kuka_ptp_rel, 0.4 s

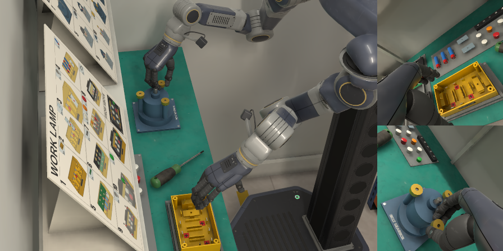R joints 79 35 -76 109 45 -78 -12, 449 -253 879, -1 0 -100, 91 41 -1, 12, tips 25 31 123, 23 59 124, 6 58 124, -10 41 58, -21 40 53. L joints -49 40 76 125 -18 -100 -44, 425 248 939, 0 0 -100, -100 0 0, 96, tips 15 12 123, 21 -106 124, 4 -106 125, -13 -107 122, -28 -104 102. Torso joints 581. Base. Camera 794 1168 2146, -21 -68 -70, -96 27 3

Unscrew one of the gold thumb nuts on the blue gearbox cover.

R: PTP_REL {A1 -12.24, A2 14.37, A3 5.07, A4 -20.63, A5 32.49, A6 -10.33, A7 -47.21}
R: GRIP(0.9)
R: SET_thumb({thumb_x 1.2, thumb_y -12.9, thumb_z 4.6})
R: SET_index({index_x 1.2, index_y 6.3, index_z 1.5})
R: SET_middle({middle_x 1.0, middle_y 5.8, middle_z 1.9})
R: SET_ring({ring_x -0.9, ring_y 1.3, ring_z -1.5})
R: SET_little({little_x -0.2, little_y 0.4, little_z -1.0})
L: PTP_REL {A1 0.14, A2 0.00, A3 0.04, A4 0.02, A5 0.11, A6 -0.08, A7 -0.12}
